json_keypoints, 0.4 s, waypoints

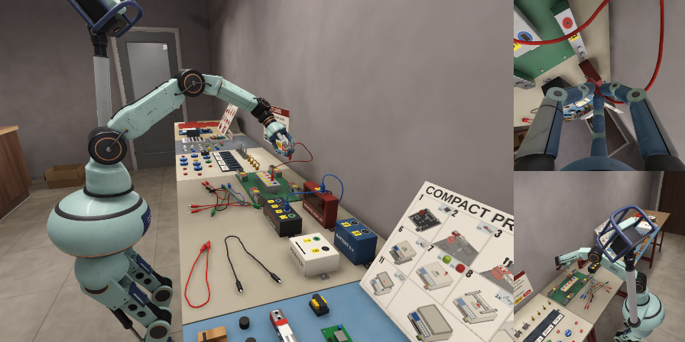R 682 17 194, 34 -63 -70, 53 -49 70, 8, tips 0 -16 146, 9 4 144, -9 4 145. Base. Camera 242 -1034 499, 25 91 -33, 96 -27 -1
{"arm": {"points": [641.3, 92.5, 278.0, 674.7, 23.4, 184.7, 689.3, 9.8, 204.1], "thumb": [0.0, -15.7, 146.4], "index": [9.3, 3.9, 144.4], "middle": [-9.2, 3.9, 144.6]}, "base": [0.0, 0.0, 0.000]}

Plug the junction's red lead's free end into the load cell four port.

{"arm": {"points": [659.7, 115.6, 205.7, 701.3, 44.3, 118.1, 708.3, 32.9, 133.0], "thumb": [0.0, -16.0, 146.3], "index": [3.5, 2.5, 141.6], "middle": [-3.2, 2.6, 141.9]}}
